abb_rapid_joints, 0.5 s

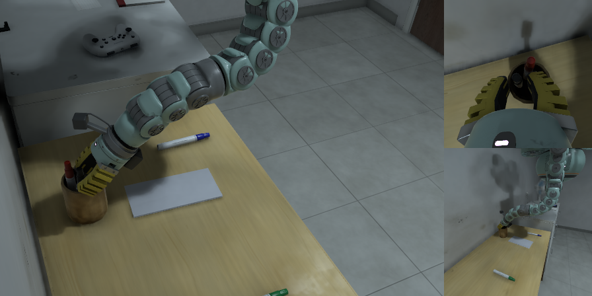R joints 83 -1 -7 22 -33 -15 23, 282 -378 869, -14 -66 -74, -99 16 5, 32. Torso joints 765. Camera 998 -461 1553, -67 35 -66, 42 90 5
MoveAbsJ [83.4,-0.6,-7.3,21.7,-33.1,-15.4,23.3], vmax, fine, tool0;
g_MoveTo 31.9;
Set_torso [765.4];

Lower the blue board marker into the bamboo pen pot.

MoveAbsJ [84.0,-4.7,-10.0,26.3,-30.6,-16.1,23.9], vmax, fine, tool0;
g_MoveTo 41.0;
